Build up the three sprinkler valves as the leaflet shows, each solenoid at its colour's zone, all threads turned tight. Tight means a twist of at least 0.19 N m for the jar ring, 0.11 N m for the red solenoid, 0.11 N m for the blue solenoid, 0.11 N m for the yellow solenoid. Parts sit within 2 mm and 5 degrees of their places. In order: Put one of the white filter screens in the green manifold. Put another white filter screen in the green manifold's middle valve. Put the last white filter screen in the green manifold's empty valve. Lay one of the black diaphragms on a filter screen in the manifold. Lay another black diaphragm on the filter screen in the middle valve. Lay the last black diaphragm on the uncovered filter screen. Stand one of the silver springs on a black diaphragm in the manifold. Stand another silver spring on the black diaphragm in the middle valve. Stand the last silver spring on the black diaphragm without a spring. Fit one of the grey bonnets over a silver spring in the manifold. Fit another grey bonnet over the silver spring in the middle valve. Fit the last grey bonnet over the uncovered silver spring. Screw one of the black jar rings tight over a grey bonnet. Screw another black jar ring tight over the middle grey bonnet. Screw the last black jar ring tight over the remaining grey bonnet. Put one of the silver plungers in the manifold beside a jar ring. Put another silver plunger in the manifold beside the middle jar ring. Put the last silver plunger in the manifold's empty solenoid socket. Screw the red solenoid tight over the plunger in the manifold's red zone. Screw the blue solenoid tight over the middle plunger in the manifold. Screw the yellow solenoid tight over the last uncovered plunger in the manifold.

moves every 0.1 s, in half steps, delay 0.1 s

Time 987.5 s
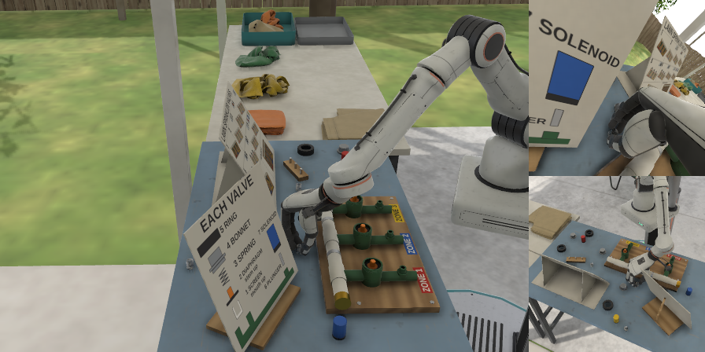C531 R516714518499600500437500578012t522550677i533582678m509583678r486557594l470555585e613589539

R502498501t500505498i500499499m500497499r500500497l501500497
Rm500497499r500500496l501500496
Rr500500496
Rr500500496l500501497
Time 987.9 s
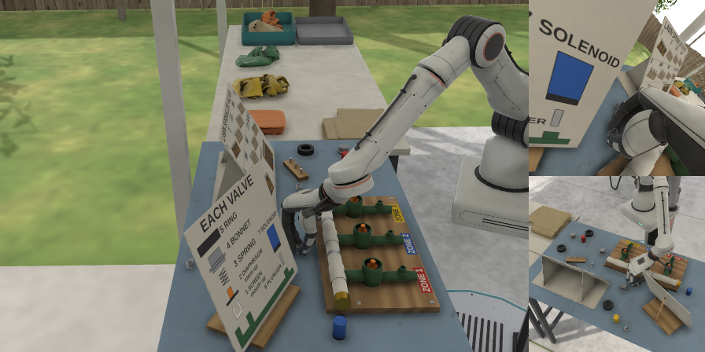C531 R516714518499600500437500578010t522551677i534582678m509583678r486557592l470556583e613589539

Rr500501497l500501497
Rr500501497
hold
R502494501
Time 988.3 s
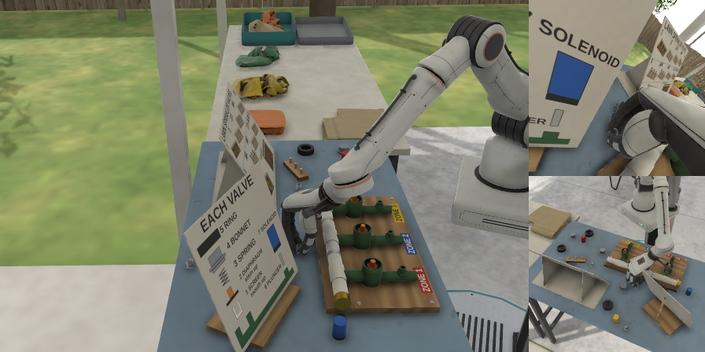C531 R516714518499600500437500578010t522551676i534582678m509583678r486557587l470557579e613589539

R502480501
R503462504
R507438508
R514422513i499498500m500497499r499501499l500500499
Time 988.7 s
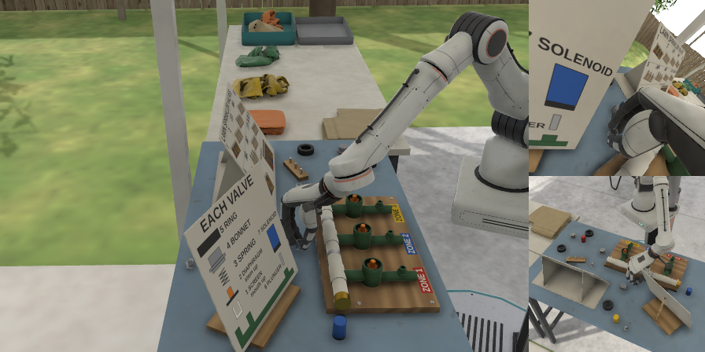C531 R516708518499600499437500578010t522551676i534582678m509583678r486558587l470557579e614587540

R528424529499498497500
R545436545495496496500
R562450565494496495500
R576460578493494492500
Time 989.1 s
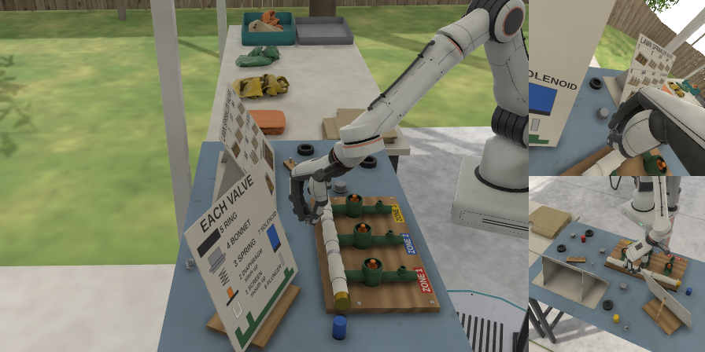C531 R523693526500600497436502577010t522551676i533581678m509583678r486558586l469557578e624578547

R585468587493494492500
R583472586493494492500
R580476580494494490500
R572478572495496491500
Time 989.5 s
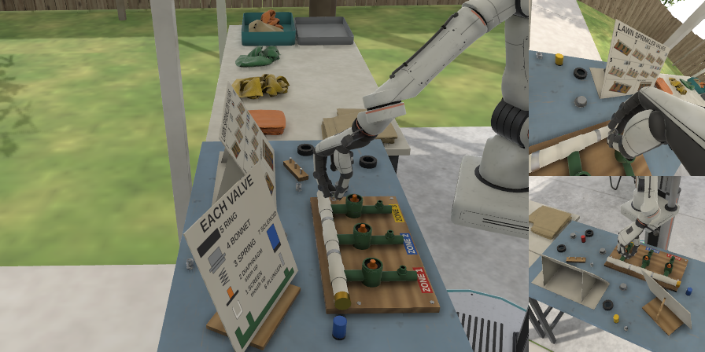C531 R541687543505599491432510573010t522551676i533581678m509583678r486558586l469557578e643567561

R560486561496496494500
R547496551498496495500
R532516535498498495500
R521532521
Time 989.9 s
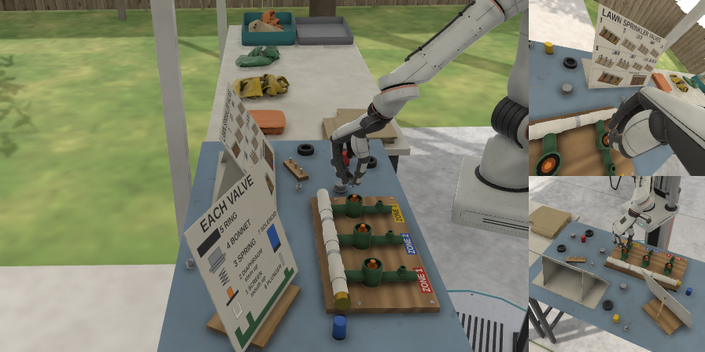C531 R553685555509599488431515570010t522551676i533581678m509583678r486558586l469557578e658564568

R511534510
R503526504
R501514503
hold
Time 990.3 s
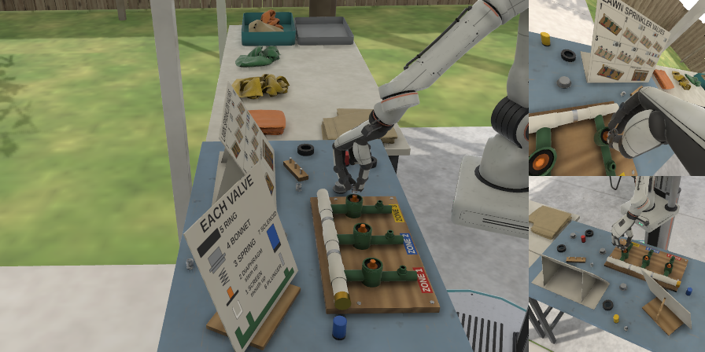C531 R555692557510599488431516570010t522551677i533581678m509583678r486558586l469557578e657564568

hold
hold
R500504500
R500508500
R502508501
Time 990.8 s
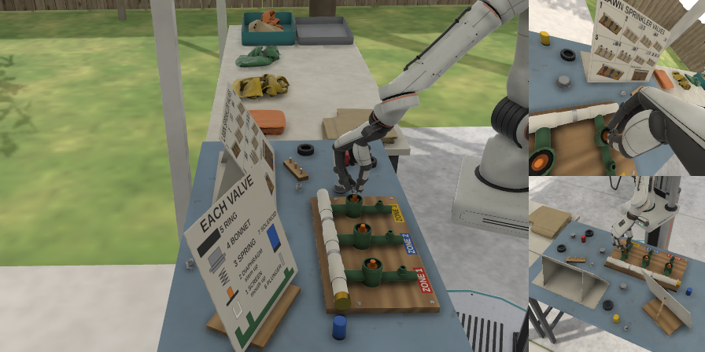C531 R555693557510599488431516570010t522551677i533581678m509583678r486558586l469557578e656564568

R504504500
R505504498502500501500
R506504496505500504500
hold
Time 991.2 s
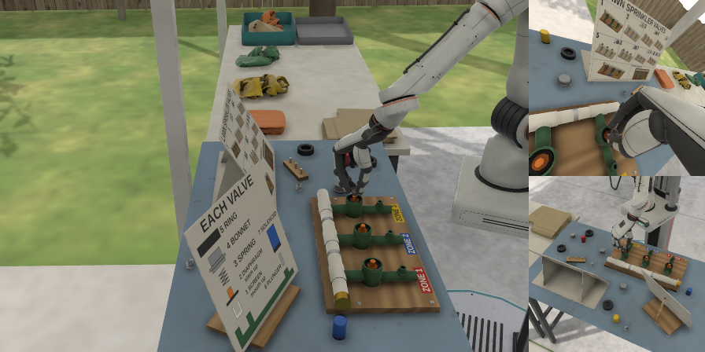C531 R556694556510599489431515571010t522551677i533581678m509583678r486558586l469557578e655564568

hold
hold
hold
hold
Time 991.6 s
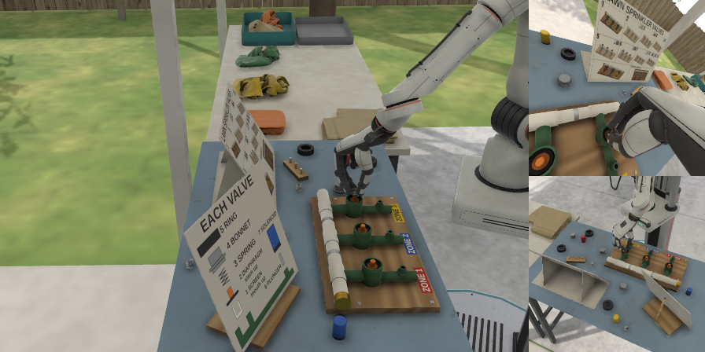C531 R556695556508599490431513571010t522551677i533581678m509583678r486558586l469557578e655564568

R503502499506500505500
R505504498512500512500
R508508497514500513500
R506508496512500512500
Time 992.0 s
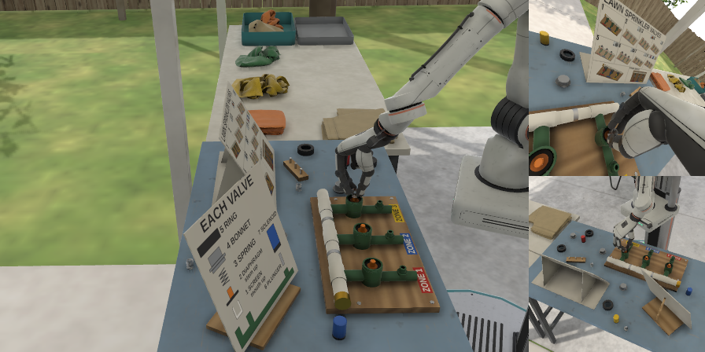C531 R556695556504600494430507571010t522551677i533581678m509583678r486558586l469557578e656564567

R504512497
R502510501
R501506503500500500500
hold
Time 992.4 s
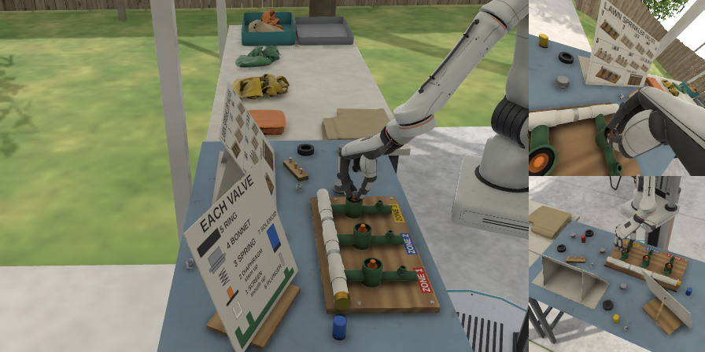C531 R556698555499600500430499571010t522551677i533581678m509583678r486558586l469557578e654564566

hold
hold
Rt499502500i500499500m500499500
Rt500499500i500499500m500499500
Ri500501500m500501500
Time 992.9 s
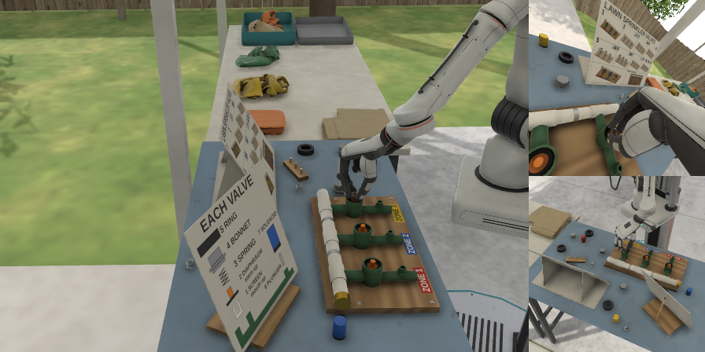C531 R556698555499600500430499571011t522551677i533582678m509583678r486558586l469557578e654564566

Rt500499500i500502500m500502500
Rt500498500i500503500m500503500
Rt500497500i500504500m500503500
Rt500495500i500507500m500505500r500500503l500500502
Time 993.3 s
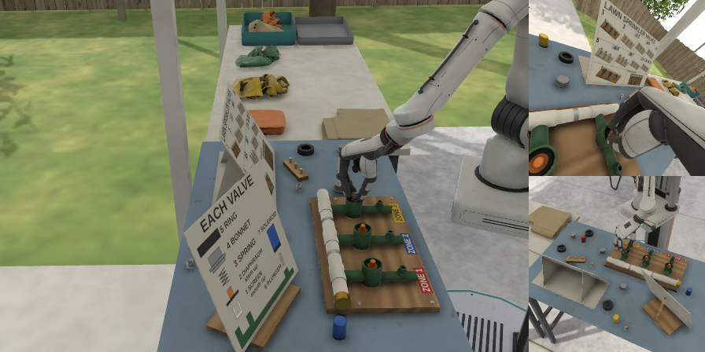C531 R556698555499600500430499571014t521549677i533583678m509585679r486558586l469557578e654564566

Ri500505500
Rt500497500r500501504l500500504
Rr500500503
Rr500500503
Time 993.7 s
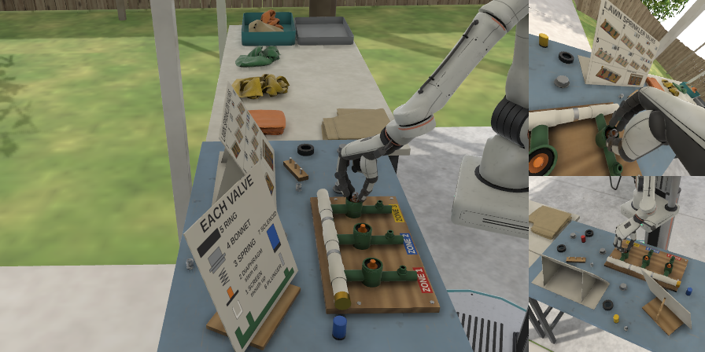C531 R556698555499600500430499571024t521544677i533589678m509590679r486558589l469557580e654564566

Rl501500502
Rr500499502
hold
Rr500499502l501499501
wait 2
R502484501t500498500i500502500m500501500
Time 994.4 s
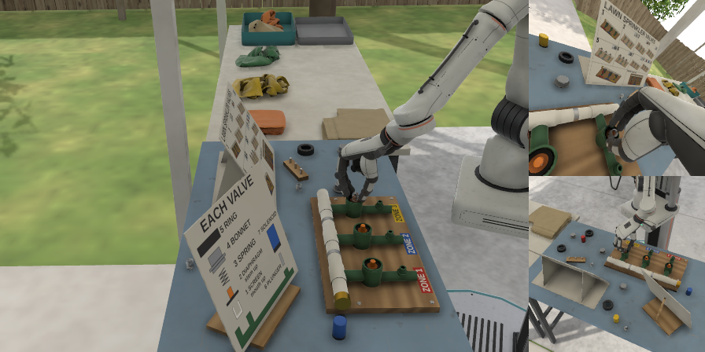C531 R556698555499600500430499571025t521544677i533589678m509590679r486557594l470556584e654564566

R501466503
R497452507
R491452514
R476464527500498500500
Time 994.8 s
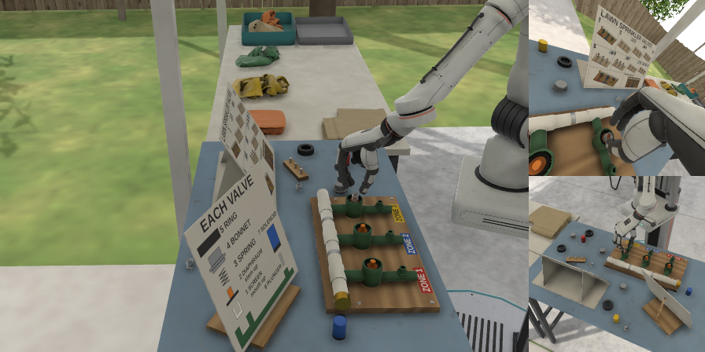C531 R556690556499600500430499571028t521542677i533591678m509591679r486557594l470556584e658564568

R462482544500496500500
R443498566500496500500
R429506580500494500500
R422512587501494503500
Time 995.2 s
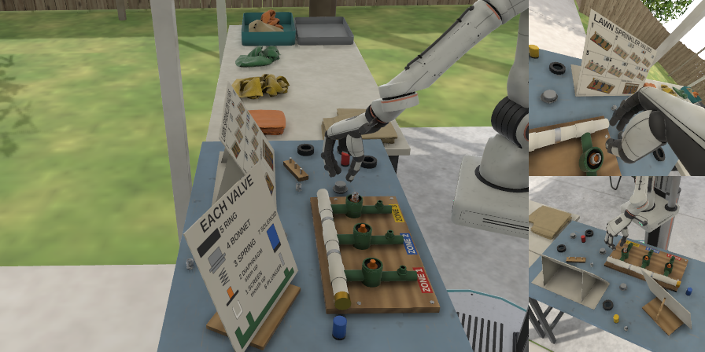C531 R546687567500600500428500569028t521542677i533591678m509591679r486557594l470556584e657564568

R420514590501494503500
R423516588501494503500
R429520580502496505500
R443532564502496505500
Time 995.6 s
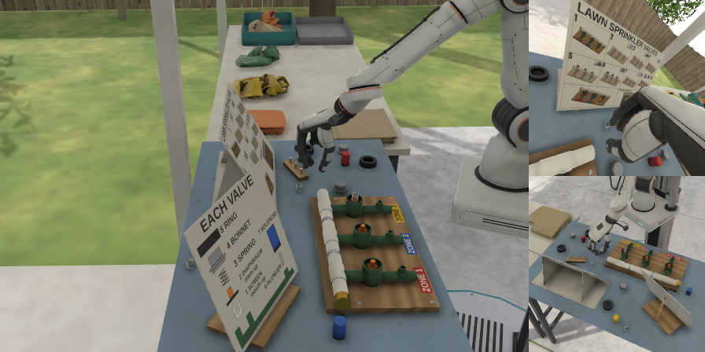C531 R529691586501600499424501565028t521542677i533591678m509591679r486557594l470556584e643567570

R458544547
R476552528
R489554515503500504500
R497544505
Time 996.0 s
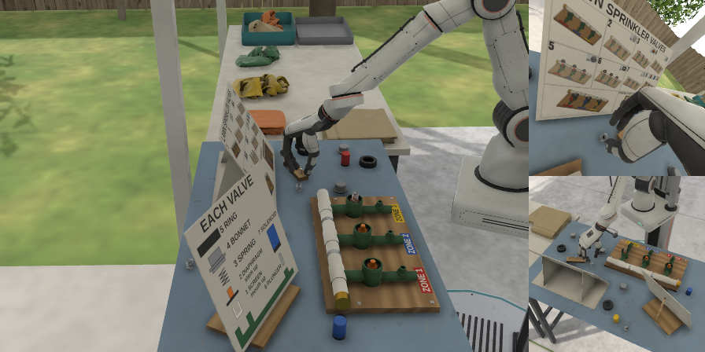C531 R520701595500600499423501564028t521542677i533591678m509591679r486557594l470556584e630571573

R502530501
R503512499
hold
hold
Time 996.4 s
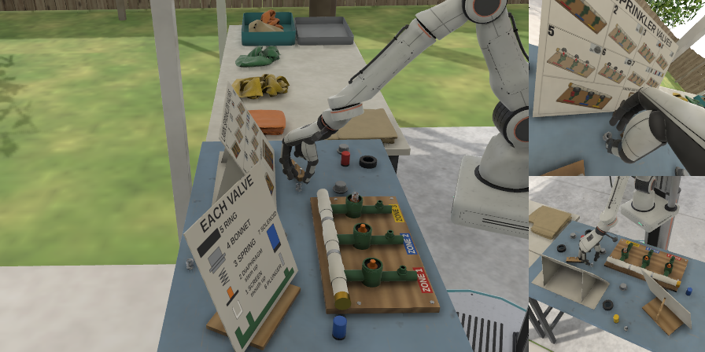C531 R520707595499600500423499564028t521542677i533591678m509591679r486557594l470556584e626574574

hold
hold
R502510501
R502522501
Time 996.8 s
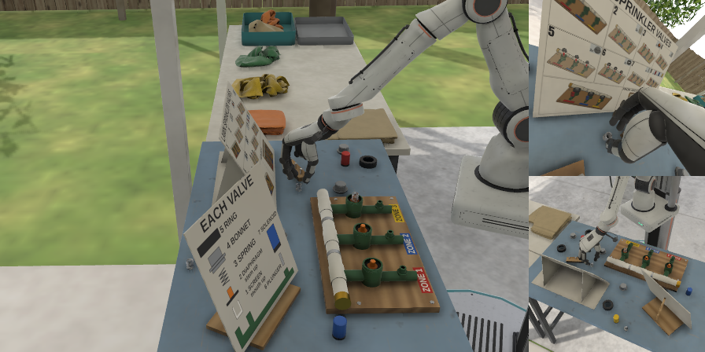C531 R520707595499600500423499564028t521542677i533591678m509591679r486557594l470556584e626573574

R502526501
R503522499
R504518500
R502512501
